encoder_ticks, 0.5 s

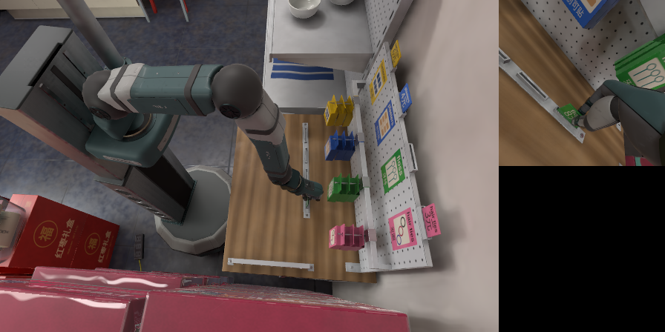R joints 2 69 102 -29 -13, 597 -8 45, 2 -14 -99, 99 15 0, 0, tips 15 39 125, 17 52 126, 6 44 71. Torso joints 766. Base. Camera 512 -317 981, -16 38 -91, 97 22 -7
2067,2830,3210,1724,1901,0,15,39,125,17,52,126,6,44,71,766,0,0,2048

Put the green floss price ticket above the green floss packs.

2052,2801,3236,1727,1919,0,16,47,122,18,49,123,6,44,65,766,0,0,2048
